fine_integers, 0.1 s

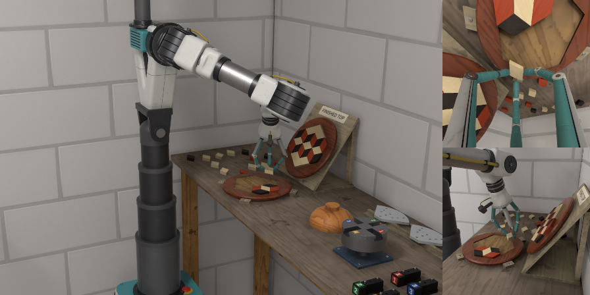R 406 -100 863, 17 30 -94, -52 83 17, 29, tips 0 -23 199, 20 13 199, -15 8 198. Base. Camera -618 -1912 1596, 40 87 -30, 91 -42 0
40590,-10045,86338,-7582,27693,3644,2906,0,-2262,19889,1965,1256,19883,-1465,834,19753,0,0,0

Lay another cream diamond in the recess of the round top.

39524,-14966,86230,-7523,27777,3641,1458,0,-2016,19832,1605,886,19738,-1468,851,19752,-12,7,2
